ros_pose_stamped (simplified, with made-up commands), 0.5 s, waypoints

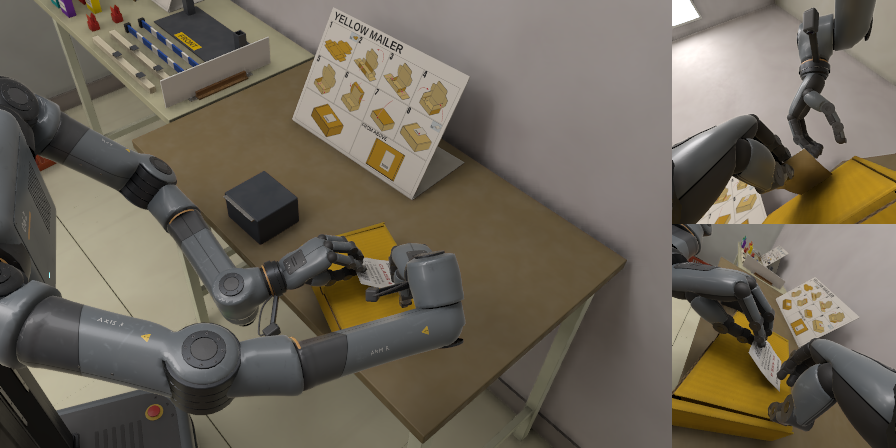R 692 -174 945, 4 11 -99, 21 97 11, 34, tips 17 21 124, 26 71 124, 6 72 124, -15 72 121. L 626 -111 951, 86 6 -50, -50 -4 -87, 0, tips 17 -41 123, 24 -52 125, 6 -53 125, -13 -49 121. Base. Camera 379 -810 1833, 20 67 -72, 96 -29 0
right_pose: {position: {x: 0.6923, y: -0.1742, z: 0.9446}, orientation: {x: 0.109, y: 0.992, z: 0.055, w: 0.012}}
right_gripper: {position: 0.0338}
right_thumb: {thumb_x: 0.0172, thumb_y: 0.0215, thumb_z: 0.1235}
right_index: {index_x: 0.0258, index_y: 0.0715, index_z: 0.1245}
right_middle: {middle_x: 0.0056, middle_y: 0.0721, middle_z: 0.1242}
right_ring: {ring_x: -0.0148, ring_y: 0.0723, ring_z: 0.1211}
left_pose: {position: {x: 0.6264, y: -0.1111, z: 0.9511}, orientation: {x: -0.634, y: 0.590, z: -0.340, w: 0.366}}
left_gripper: {position: 0.0000}
left_thumb: {thumb_x: 0.0171, thumb_y: -0.0405, thumb_z: 0.1226}
left_index: {index_x: 0.0239, index_y: -0.0523, index_z: 0.1250}
left_middle: {middle_x: 0.0056, middle_y: -0.0535, middle_z: 0.1246}
left_ring: {ring_x: -0.0128, ring_y: -0.0493, ring_z: 0.1206}
base: {forward: 0.0000, left: 0.0000, turn_left: 0.000}

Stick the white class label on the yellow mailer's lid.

right_pose: {position: {x: 0.6866, y: -0.1084, z: 0.9174}, orientation: {x: 0.072, y: 0.997, z: 0.000, w: 0.002}}
right_thumb: {thumb_x: 0.0171, thumb_y: 0.0221, thumb_z: 0.1242}
right_index: {index_x: 0.0260, index_y: 0.0716, index_z: 0.1243}
right_middle: {middle_x: 0.0056, middle_y: 0.0721, middle_z: 0.1241}
right_ring: {ring_x: -0.0147, ring_y: 0.0721, ring_z: 0.1211}
left_pose: {position: {x: 0.6100, y: -0.1123, z: 0.9147}, orientation: {x: -0.658, y: 0.611, z: -0.301, w: 0.321}}
left_thumb: {thumb_x: 0.0196, thumb_y: -0.0506, thumb_z: 0.1188}
left_index: {index_x: 0.0233, index_y: -0.0438, index_z: 0.1217}
left_middle: {middle_x: 0.0056, middle_y: -0.0496, middle_z: 0.1227}
left_ring: {ring_x: -0.0131, ring_y: -0.0501, ring_z: 0.1205}
